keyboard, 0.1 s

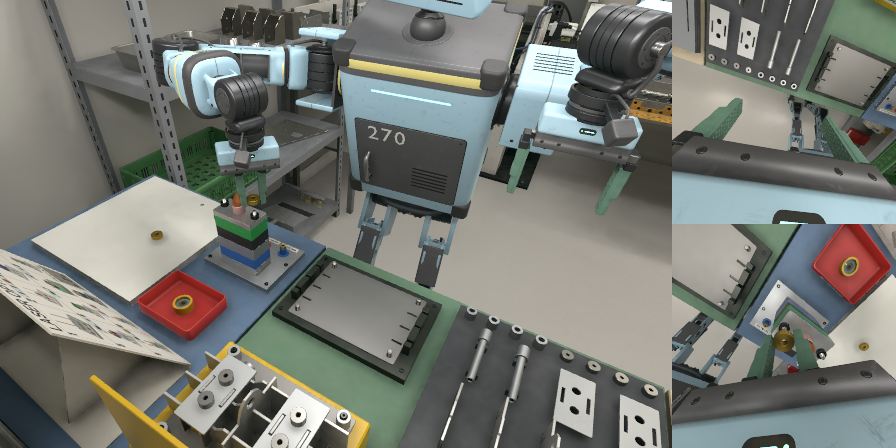R -153 452 667, 0 100 -1, -94 0 -33, 27. L 332 305 484, 0 100 0, -91 0 42, 110. Base. Camera 648, 2 61 79, 100 -3 0

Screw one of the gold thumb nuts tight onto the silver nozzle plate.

R> f4 x10
